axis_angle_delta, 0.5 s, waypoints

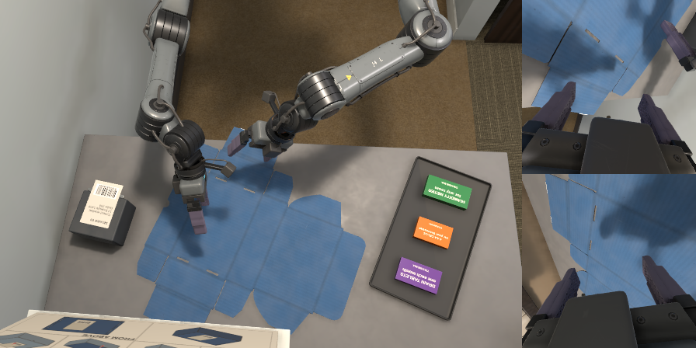R 782 -127 897, 56 14 -82, -79 -21 -58, 94. L 606 -38 897, 14 -56 -82, 20 -79 57, 94. Base. Camera 1014 114 1903, -33 -11 -94, -16 99 -6

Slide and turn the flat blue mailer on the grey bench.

right position: 0.0 0.0 -0.5
left position: 0.0 0.0 -0.5
base: 0.0 0.0 0.0
